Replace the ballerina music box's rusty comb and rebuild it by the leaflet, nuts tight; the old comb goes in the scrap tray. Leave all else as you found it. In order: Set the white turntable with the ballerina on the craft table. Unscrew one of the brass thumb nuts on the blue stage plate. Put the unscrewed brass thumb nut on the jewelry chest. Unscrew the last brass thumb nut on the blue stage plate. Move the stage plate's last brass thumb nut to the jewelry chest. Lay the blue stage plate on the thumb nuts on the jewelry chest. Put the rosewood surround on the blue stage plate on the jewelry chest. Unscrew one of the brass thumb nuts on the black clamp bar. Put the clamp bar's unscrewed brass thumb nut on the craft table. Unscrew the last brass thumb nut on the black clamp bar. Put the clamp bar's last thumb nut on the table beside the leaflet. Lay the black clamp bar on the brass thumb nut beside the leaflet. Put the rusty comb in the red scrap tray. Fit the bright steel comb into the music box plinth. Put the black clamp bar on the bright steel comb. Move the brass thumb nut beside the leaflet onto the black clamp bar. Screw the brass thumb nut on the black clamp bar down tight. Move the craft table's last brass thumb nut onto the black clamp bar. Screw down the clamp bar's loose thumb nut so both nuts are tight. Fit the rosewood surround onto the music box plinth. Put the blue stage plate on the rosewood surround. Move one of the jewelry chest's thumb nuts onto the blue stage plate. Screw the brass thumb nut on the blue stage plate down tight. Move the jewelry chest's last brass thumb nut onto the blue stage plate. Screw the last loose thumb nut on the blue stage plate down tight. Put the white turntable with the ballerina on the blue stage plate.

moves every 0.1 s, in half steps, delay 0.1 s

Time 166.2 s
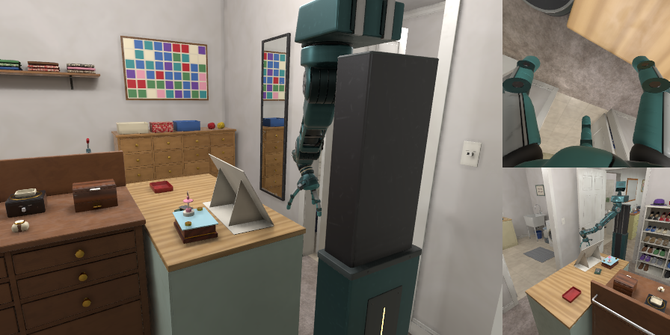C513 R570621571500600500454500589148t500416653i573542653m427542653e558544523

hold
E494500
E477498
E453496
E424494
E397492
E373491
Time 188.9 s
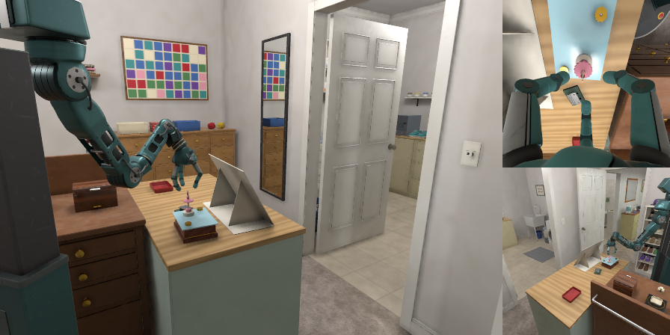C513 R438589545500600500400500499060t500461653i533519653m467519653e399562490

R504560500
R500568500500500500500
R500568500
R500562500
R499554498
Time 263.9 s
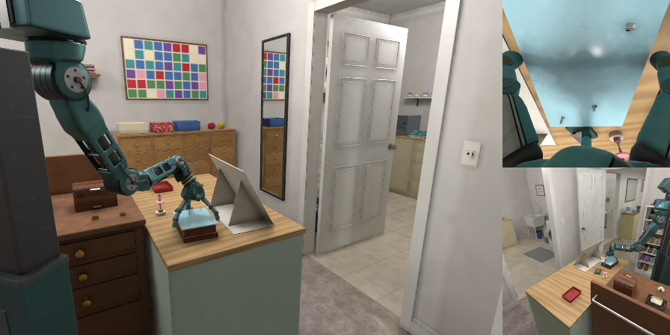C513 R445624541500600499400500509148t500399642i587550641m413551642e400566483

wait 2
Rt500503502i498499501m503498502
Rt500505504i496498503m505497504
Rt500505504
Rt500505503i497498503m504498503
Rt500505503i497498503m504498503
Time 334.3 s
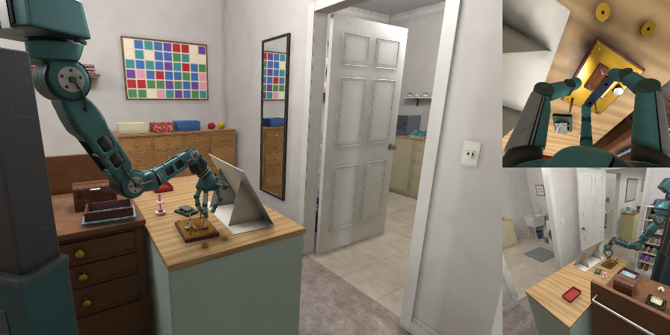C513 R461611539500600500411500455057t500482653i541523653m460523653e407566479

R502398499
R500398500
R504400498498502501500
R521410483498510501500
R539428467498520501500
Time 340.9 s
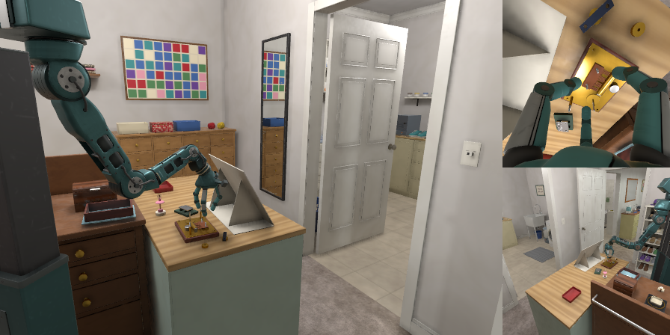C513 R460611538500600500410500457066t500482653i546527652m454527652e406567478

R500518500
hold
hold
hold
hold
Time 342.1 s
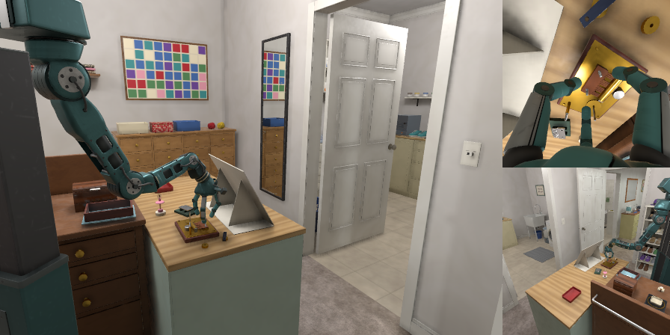C513 R460619538500600500410500456066t500482653i546527652m454527652e405567477

R498532501
R500524500
R500518500
hold
hold
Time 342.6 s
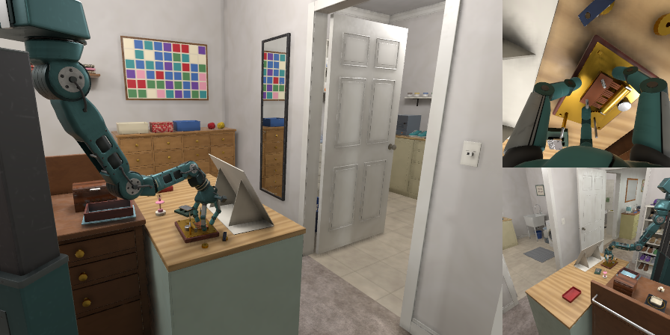C513 R460627538500600499410500455066t500482653i546527652m454527652e405567477

R500502500
hold
Rt500499500i494496500m506496500
hold
Rt500498499
Ri495497500
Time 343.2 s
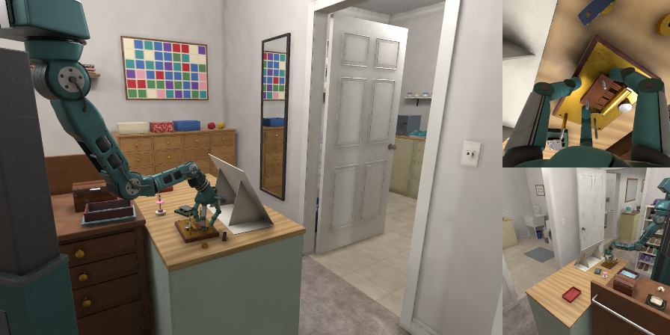C513 R459627538500600500410500455060t500482652i542524652m457525652e405567477

Rt500499500i495497500
Rt500501501
hold
hold
Rt500501500
Rt500501500
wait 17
R500498500
R500494500
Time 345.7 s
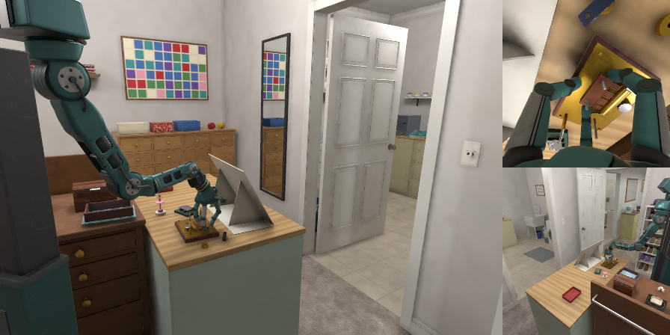C513 R460627538500600500410500455058t500483653i540523653m458524652e405567477

R501488502
R501482502
R500478500
R498478501
R498476501
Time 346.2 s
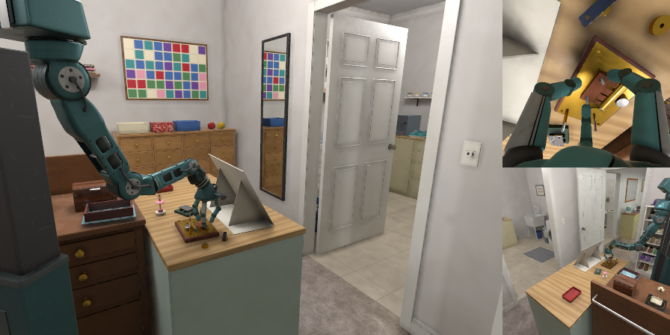C513 R460623538500600500410500455056t500483653i538522652m459524652e405568477

R500474500
R500478500
R500488500
hold
hold
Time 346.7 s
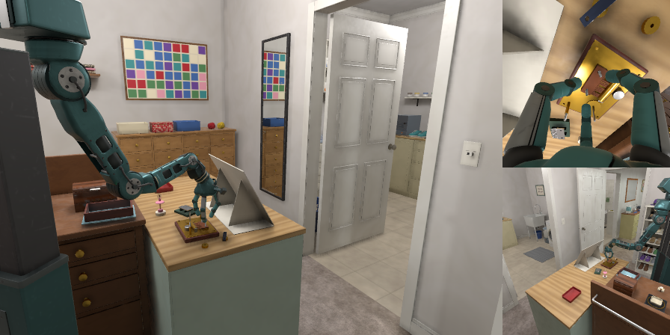C513 R459618538500600500410500455055t500483653i537521652m459523652e405567477

Ri507504501m494504501
Rm494504501
Ri507504500m495503500
Ri505503499
hold
hold
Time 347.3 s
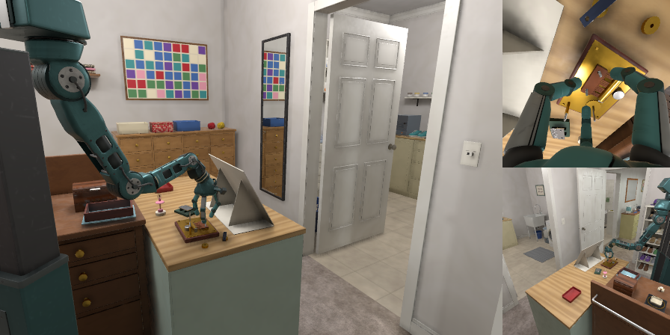C513 R459618538500600500410500455064t500483653i544526653m454527653e405567477

hold
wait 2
R500512500
R500526500
R500534500
R500532500
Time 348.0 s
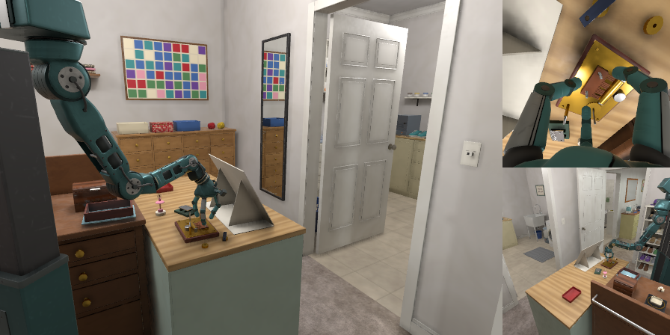C513 R459621538500600499410500455066t500483653i546527652m454527653e405567477

R500526500
R500520500
hold
hold
Rt500499500
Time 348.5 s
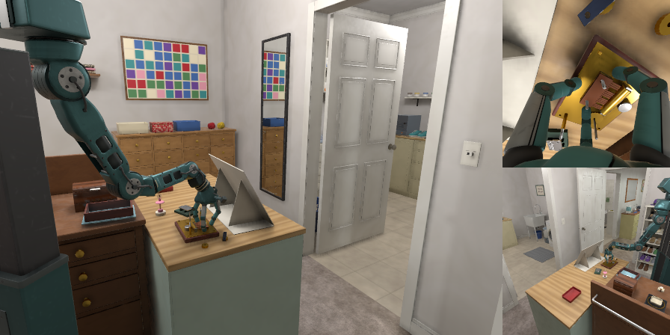C513 R459627538500600500410500455066t500483653i546527652m454527652e405567477

hold
Ri494496500m504497500
Rm507496500
Rm507496500
Ri495497500m507496499
Ri495497500m507496499
Ri495497500m507496499
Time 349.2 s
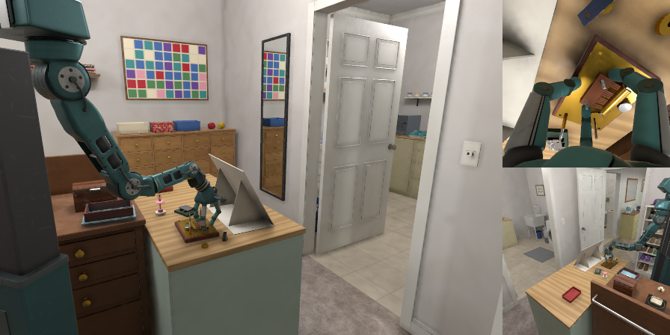C513 R459627538500600500410500455059t500482653i541524652m459524652e405567477

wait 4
R502498499
R502492499
R502488499
R500484500
R500480500
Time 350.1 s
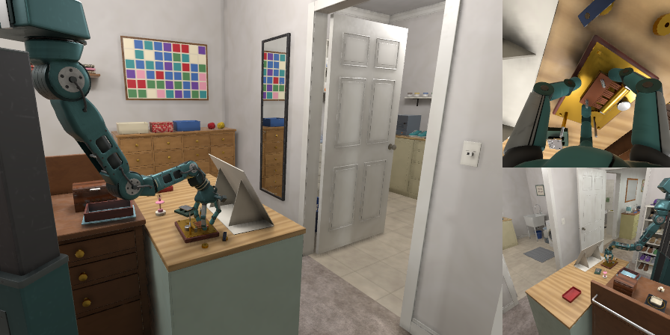C513 R459626538500600500410500455058t500482653i541524653m460523652e405568477

R501478502
R501476502
R500472500
R500470500
R500470500
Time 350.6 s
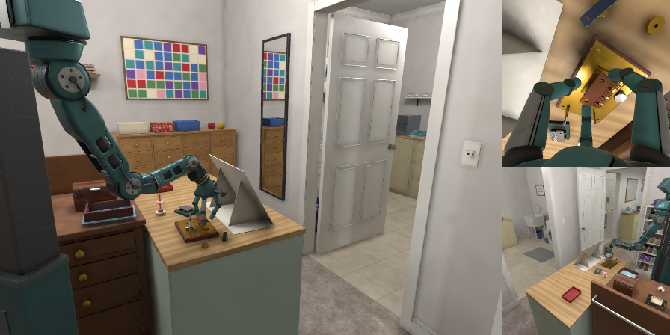C513 R460620538500600500410500455058t500482653i541524653m461523652e405567477

R500472500
R500476500
R500482500
R500488500
R500494500
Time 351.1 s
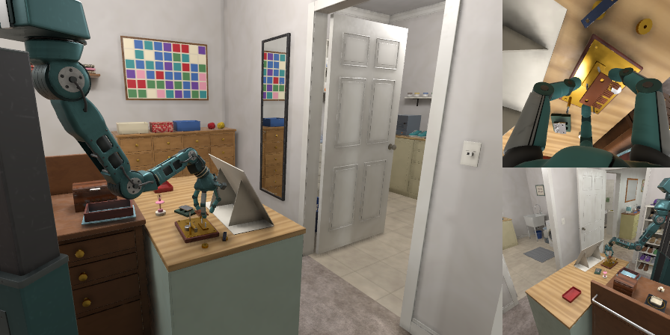C513 R460613538500600500410500455058t500482653i541524653m461523652e406567478

hold
hold
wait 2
E507498
E528493
E559487
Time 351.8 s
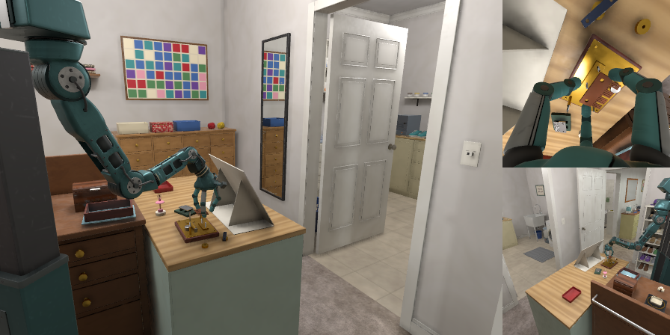C513 R460612538500600500410500455058t500482653i541524653m461523652e406567478

E593479
E621473
E638469
E644468
E636470
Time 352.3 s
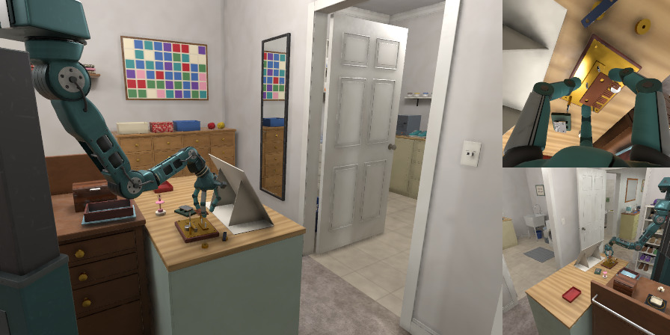C513 R460612538500600500410500455058t500482653i541524653m461523652e406567478

E617474
E586481
E551489
hold
hold
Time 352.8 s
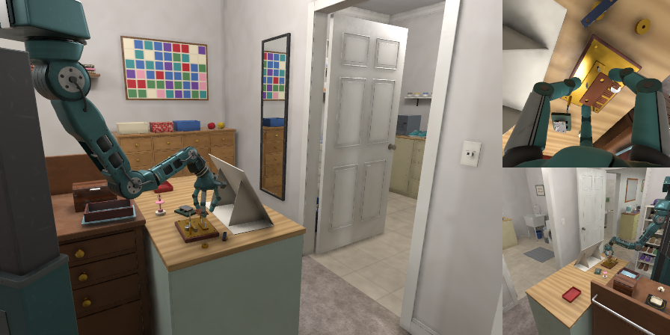C513 R460612538500600500410500455058t500482653i541524653m461523652e406567478

hold
hold
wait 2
R481484516500498500500
R460468533500496500500
R443454547498494499500
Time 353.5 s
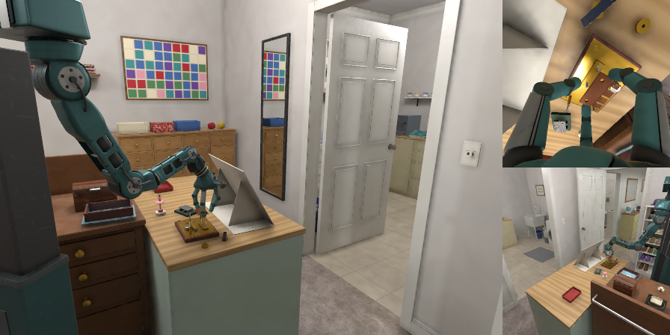C513 R458611539500600500411500455058t500482653i541524653m461523652e405567478

R431448553498492499500
R421444553500492500500
R414442548499492502500
R415442541499494502500
R416448535500494503500
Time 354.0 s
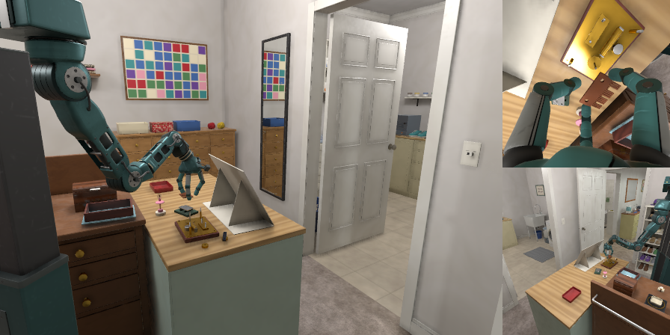C513 R439597552501600499414501449058t500482653i541524653m461523652e400564487

R427456528
R437464521500496503500
R452472514
R464480508
R482488504
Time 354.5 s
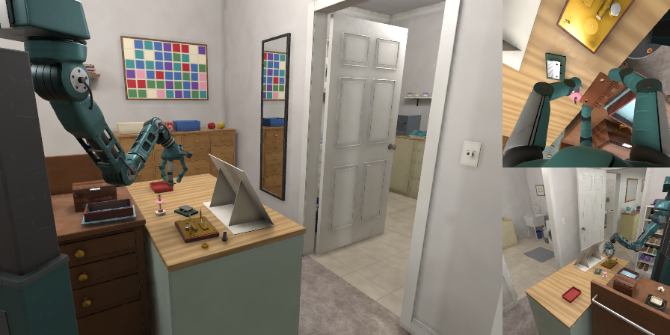C513 R421586559500600500416500446058t500482653i541524653m461523652e394561494

hold
hold
hold
hold
hold
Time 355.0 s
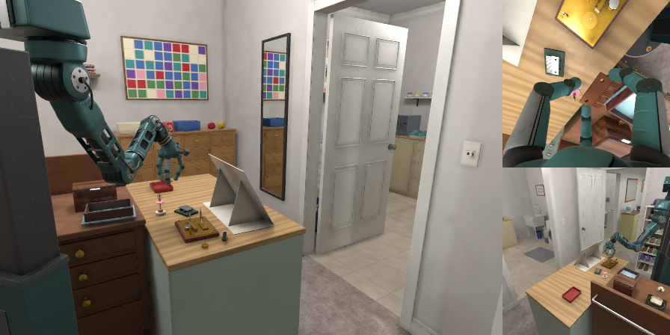C513 R418585560500600500416499446058t500482653i541524653m461523652e393561495

B498500496
B494500489
B490500479
R501498496 B486500471
B482501463
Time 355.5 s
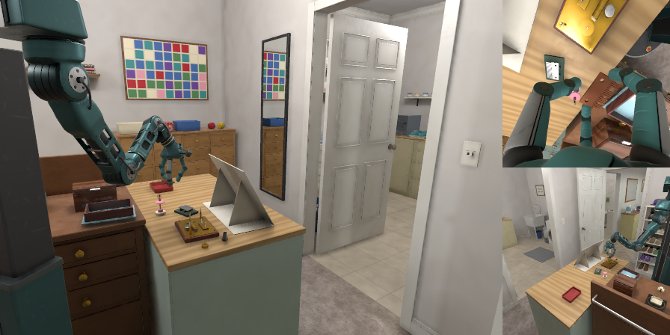C513 R423585556500600499414499449058t500482653i541524653m461523652e394561492

B478501456
B475501449
R501498498 B472501443
B469502436
B466502431
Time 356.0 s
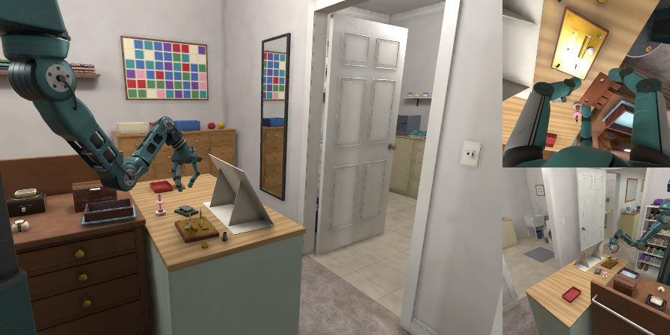C513 R441585533499600500406499466058t500482653i541524653m461523652e401561477

B463502428
R499498497 B461503424
B460503419
B460503419
B459503418
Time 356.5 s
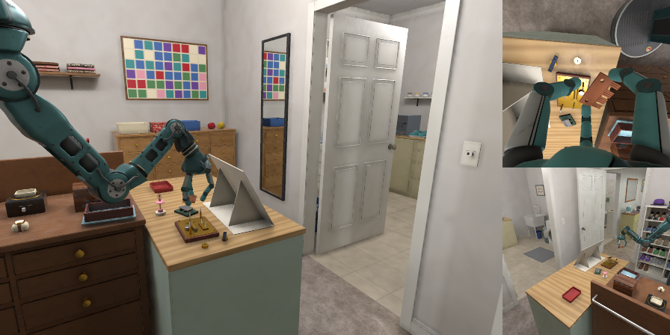C513 R459585492499600500400499494058t500482653i541524653m461523652e405561451

B459503417
R498500500 B459504417
B459504419
B461503423
B462503427
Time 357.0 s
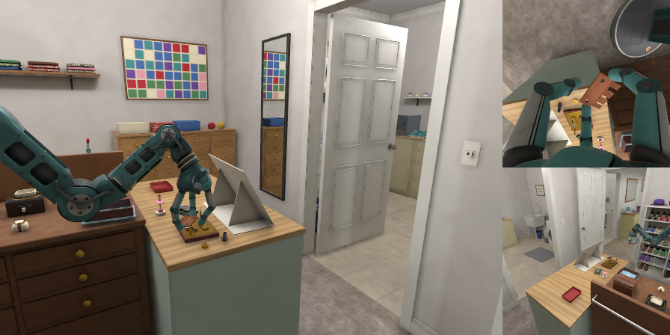C513 R465585443499600500403499525058t500482653i541524653m461523652e401561421

R501500504500500498500 B464503428
B466503433
B469502439
R501500502 B472502445
B476502451
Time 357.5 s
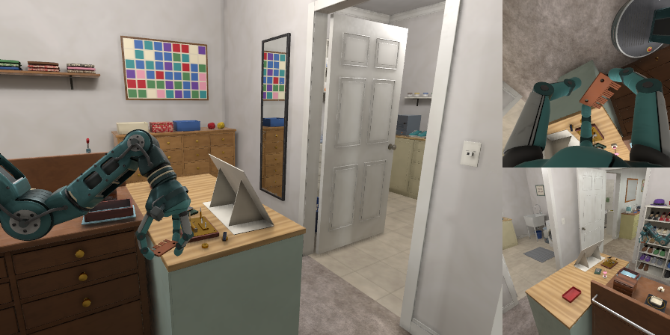C513 R458585404500600500413500549058t500482653i541524653m461523652e390561398

B479502458
B482501466
R502500503 B486501473
B491501480
R501500502 B495501488
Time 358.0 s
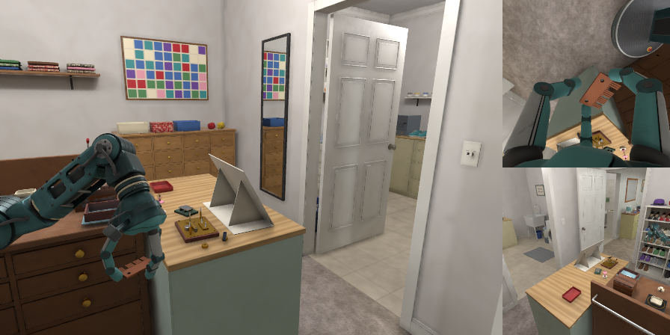C513 R451584385500600500420500560058t500482653i541524653m461523652e381561387

hold
B504501498
R501500502 B509501499
B514501499
B519501499
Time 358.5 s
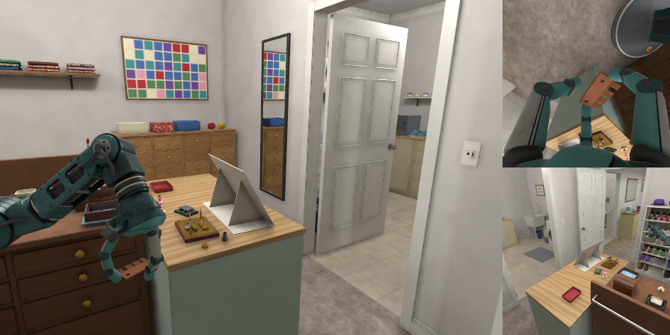C513 R452584385500600500421500561058t500482653i541524653m461523652e382561386

B525501499
B530501499
B534500498
R503502501 B539500498
B543500500
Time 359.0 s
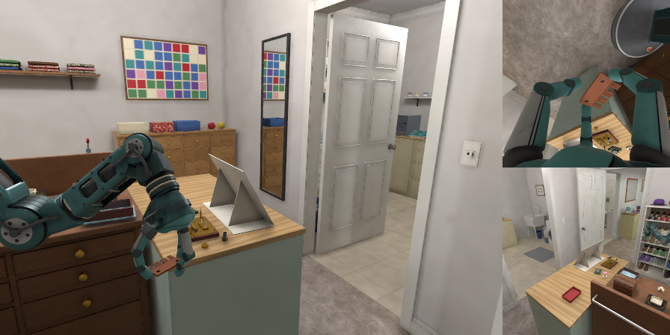C513 R467584388500600500420500559058t500482653i541524653m461523652e395561388

B547500502
B551500502
B556500504
B559500504
B562500505
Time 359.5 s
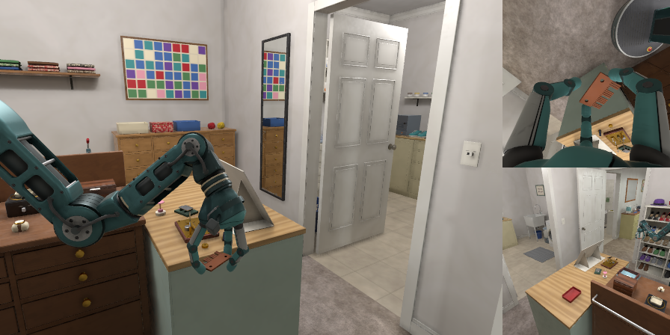C513 R494584393500600500418500557058t500482653i541524653m461523652e421561392

B564500506
B567500507
B569500507
B572500508
B573500509
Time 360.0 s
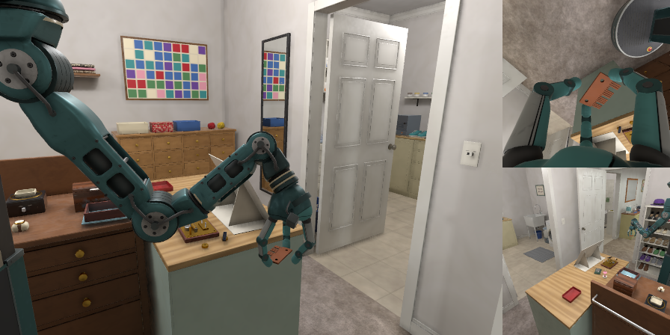C513 R530585401500600500416500555058t500482653i541524653m461523652e456561397

B574500510
B575500511
B575500511
B575500511
B575500512
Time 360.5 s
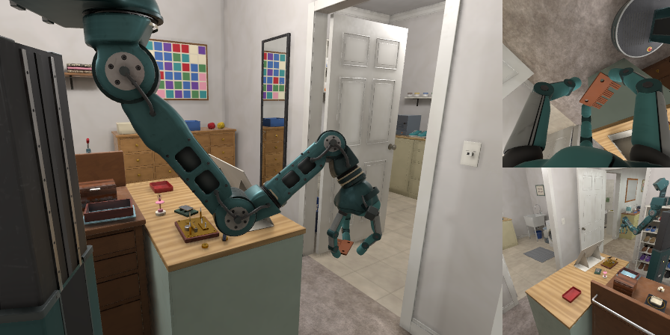C513 R569585412500600500415500552058t500482653i541524653m461523652e495561405

B574500512
B573500512
B572500511
B570501511
B568501511
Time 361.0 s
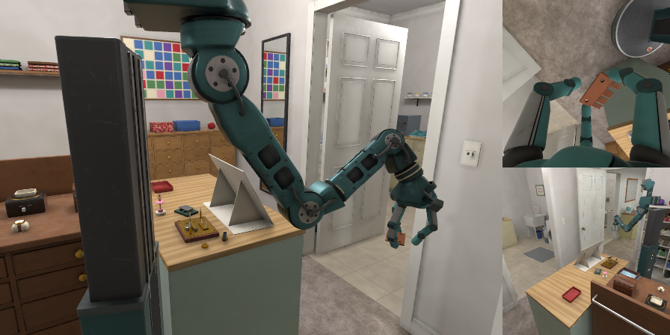C513 R607585424500600500413500549058t500482653i541524653m461523652e534561414

B566500509
B563500508
B559500509
B556501509
B553500508
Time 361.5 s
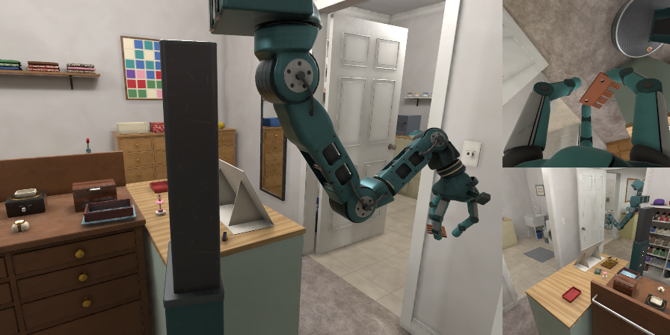C513 R640585436500600500411500546058t500482653i541524653m461523652e567561424

B549500507
B544500506
B540500507
B536500505
B531500505
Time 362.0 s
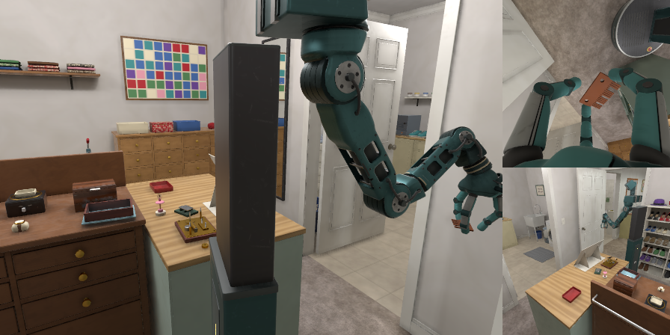C513 R663585445500600500410500543058t500482653i541524653m461523652e592561432

B526500504
B521500503
B516500502
B510500502
B505500501
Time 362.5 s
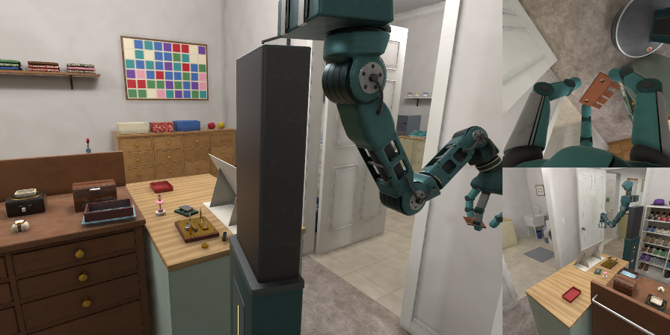C513 R674585450500600500409500542058t500482653i541524653m461523652e604561436

B502500501
B504500504
B509500509
B515500514
B520501519
